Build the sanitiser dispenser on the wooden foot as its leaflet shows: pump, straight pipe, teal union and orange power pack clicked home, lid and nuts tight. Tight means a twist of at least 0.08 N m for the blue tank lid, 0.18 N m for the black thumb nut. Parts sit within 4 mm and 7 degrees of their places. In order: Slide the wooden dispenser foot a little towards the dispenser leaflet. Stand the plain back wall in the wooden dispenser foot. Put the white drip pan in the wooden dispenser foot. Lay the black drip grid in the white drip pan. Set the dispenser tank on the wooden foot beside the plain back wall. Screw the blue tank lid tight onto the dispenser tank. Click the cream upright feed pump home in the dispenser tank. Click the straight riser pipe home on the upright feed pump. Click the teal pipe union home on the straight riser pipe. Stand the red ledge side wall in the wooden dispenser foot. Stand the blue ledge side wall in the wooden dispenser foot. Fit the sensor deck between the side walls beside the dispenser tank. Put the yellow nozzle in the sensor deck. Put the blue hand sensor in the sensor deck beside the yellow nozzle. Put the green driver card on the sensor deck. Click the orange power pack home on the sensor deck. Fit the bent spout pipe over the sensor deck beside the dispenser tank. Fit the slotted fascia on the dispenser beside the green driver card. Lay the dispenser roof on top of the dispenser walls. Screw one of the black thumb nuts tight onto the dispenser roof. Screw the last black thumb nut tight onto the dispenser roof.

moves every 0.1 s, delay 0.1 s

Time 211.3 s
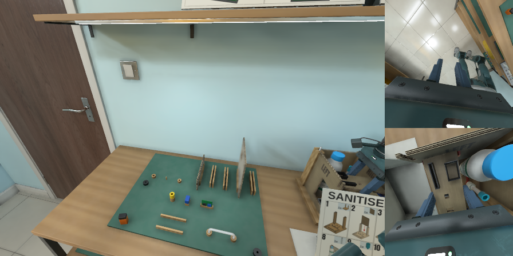C530 R642616349484599504521499598065e623549278 L391565256500600501592500540030e370536188 E476530

R500500500
hold
R500501500
R500503500
R500504500
R500505500
R501505500
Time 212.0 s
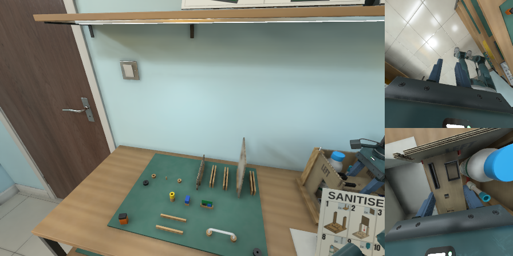C530 R642617349483599504521499598065e623549278 L391565256500600501592500540030e370536188 E476530

R501505500
R500505501
R500505501
R500504500
R500500500
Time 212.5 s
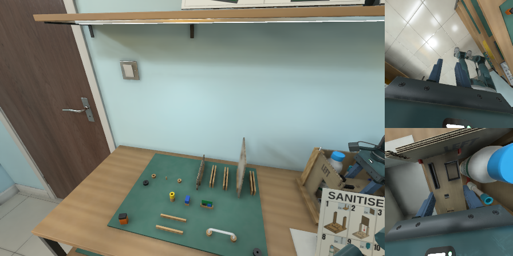C530 R642620349483599505520499598065e623549280 L391565256500600501592500540030e370536188 E476530

hold
hold
hold
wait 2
R500500499500500500510
hold
